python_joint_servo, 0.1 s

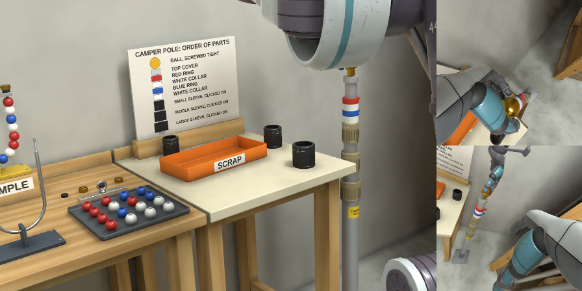R joints 7 106 9 134 70 -56 58, 540 -364 1166, 0 0 -100, 100 0 0, 119, tips 21 -14 152, 30 130 154, 6 130 155. L joints 110 0 -95 52 91 -85 59, 802 -180 1109, -51 -6 -86, -86 -8 51, 61, tips 21 -17 153, 30 -98 155, 6 -98 154. Torso joints 525. Camera -815 522 1367, 95 -15 -29, -18 -98 -7
right.servo_j([0.122, 1.844, 0.164, 2.339, 1.221, -0.974, 1.011])
right.gripper.move(0.119)
right.move_thumb(0.021, -0.014, 0.152)
right.move_index(0.030, 0.130, 0.154)
right.move_middle(0.006, 0.130, 0.155)
left.servo_j([1.926, -0.006, -1.664, 0.914, 1.596, -1.475, 1.021])
left.gripper.move(0.061)
left.move_thumb(0.021, -0.017, 0.153)
left.move_index(0.030, -0.098, 0.155)
left.move_middle(0.006, -0.098, 0.154)
torso.move(0.525)

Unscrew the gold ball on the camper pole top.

right.servo_j([0.121, 1.844, 0.165, 2.338, 1.222, -0.972, 1.010])
left.servo_j([1.912, -0.034, -1.641, 0.858, 1.612, -1.447, 0.559])
left.gripper.move(0.060)
left.move_thumb(0.021, -0.018, 0.153)
left.move_index(0.029, -0.098, 0.155)
left.move_middle(0.006, -0.099, 0.154)
